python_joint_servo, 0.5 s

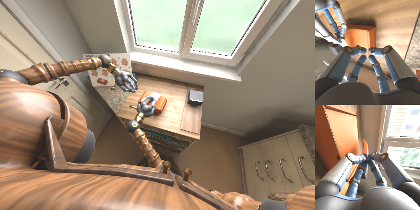R joints 64 -15 -121 97 -83 -66 113, 561 206 138, 97 -12 -21, 6 -72 69, 4, tips 0 -11 179, 12 0 178, 0 13 178, -11 0 180. L joints 79 86 -107 105 113 -59 -39, 593 376 162, 6 -54 -84, -58 67 -47, 16, tips 0 18 179, 18 0 179, 0 -18 179, -18 0 179. Torso joints 445. Base. Camera 101 26 816, 52 16 -84, 30 -96 0
right.servo_j([1.120, -0.259, -2.112, 1.690, -1.447, -1.152, 1.979])
right.gripper.move(0.004)
right.move_thumb(0.000, -0.011, 0.179)
right.move_index(0.012, 0.000, 0.178)
right.move_middle(0.000, 0.013, 0.178)
right.move_ring(-0.011, 0.000, 0.180)
left.servo_j([1.380, 1.499, -1.870, 1.827, 1.973, -1.032, -0.687])
left.gripper.move(0.016)
left.move_thumb(0.000, 0.018, 0.179)
left.move_index(0.018, 0.000, 0.179)
left.move_middle(0.000, -0.018, 0.179)
left.move_ring(-0.018, 0.000, 0.179)
torso.move(0.445)
base.move(0.000, 0.000, 0.000)

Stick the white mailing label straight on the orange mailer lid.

right.servo_j([1.099, -0.236, -2.092, 1.667, -1.393, -1.153, 1.999])
right.gripper.move(0.000)
right.move_thumb(0.000, -0.009, 0.177)
right.move_index(0.008, 0.000, 0.177)
right.move_middle(0.000, 0.009, 0.177)
right.move_ring(-0.006, 0.000, 0.177)
left.servo_j([1.230, 1.497, -1.884, 1.808, 1.957, -1.002, -0.539])
torso.move(0.446)
